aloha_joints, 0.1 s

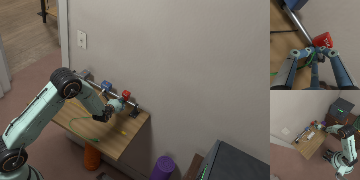R joints 21 33 114 -30 -47 77, 633 -155 107, 93 3 -36, 20 -86 46, 5, tips 0 -10 146, 8 4 146, -11 5 146. Torso joints 270. Base. Camera -295 -591 1150, 69 27 -67, 49 -85 16
[0.361, 0.579, 1.982, -0.529, -0.818, 1.336, 0.03, 0.000, -0.010, 0.146, 0.008, 0.004, 0.146, -0.011, 0.005, 0.146, 0.270, 0.000, 0.000, 0.000]

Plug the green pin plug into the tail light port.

[0.359, 0.583, 1.974, -0.527, -0.815, 1.338, 0.00, -0.001, 0.002, 0.140, -0.003, -0.003, 0.139, 0.004, -0.006, 0.135, 0.270, 0.000, 0.000, 0.000]
